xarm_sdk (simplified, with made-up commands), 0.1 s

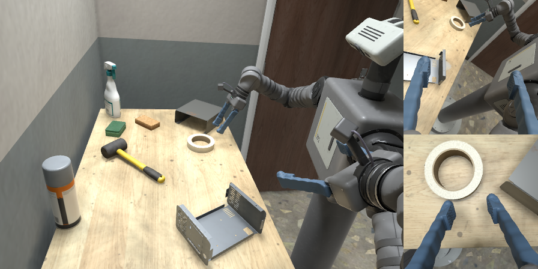R 431 -330 78, 43 16 -89, 34 -94 0, 52. L 241 320 365, 24 -87 -43, -81 -42 41, 124. Camera 433 797 669, 5 -87 -50, -99 -11 8
right.set_servo_cartesian([430.7, -329.9, 77.7, 179.9, -27.2, 20.2])
right.set_gripper_position(358)
left.set_servo_cartesian([240.9, 320.4, 365.4, 136.4, -53.3, -24.9])
left.set_gripper_position(850)

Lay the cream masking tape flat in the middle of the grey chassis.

right.set_servo_cartesian([450.1, -329.4, 107.8, 180.1, -26.7, 26.6])
